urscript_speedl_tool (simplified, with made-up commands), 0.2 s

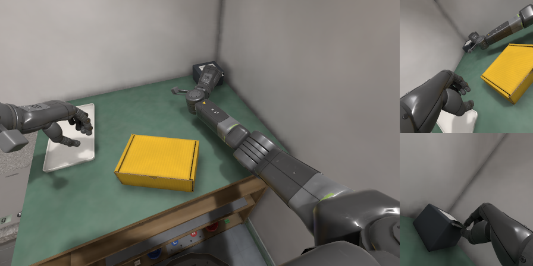R 61 452 733, 31 57 76, 21 -82 53, 0, tips 16 41 124, 17 54 126, 6 44 67, -10 40 59, -21 40 53. L -295 361 301, 7 99 15, -41 16 -90, 21, tips 15 -29 125, 21 -65 125, 4 -64 125, -12 -65 122, -27 -68 109. Base. Head -19 46. Camera 1372, 1 75 66, 100 -2 0

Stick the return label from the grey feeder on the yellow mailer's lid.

right: speedl(in_tool([0.000, 0.000, 0.000, 0.00, 0.00, 0.00]), a=5)
right: rq_move(255)
right: set_thumb([0.000, 0.000, 0.000])
right: set_index([0.000, 0.000, 0.000])
right: set_middle([0.000, 0.005, -0.012])
right: set_ring([0.001, 0.006, -0.012])
right: set_little([-0.001, 0.003, -0.005])
left: speedl(in_tool([0.000, 0.000, 0.000, 0.00, 0.00, 0.00]), a=5)
left: rq_move(201)
left: set_thumb([0.000, 0.000, 0.000])
left: set_index([0.000, 0.000, 0.000])
left: set_middle([0.000, 0.000, 0.000])
left: set_ring([0.000, 0.000, 0.000])
left: set_little([0.000, 0.000, 0.000])
set_base([0.000, 0.000, 0.00])
set_head([0.00, 0.00])
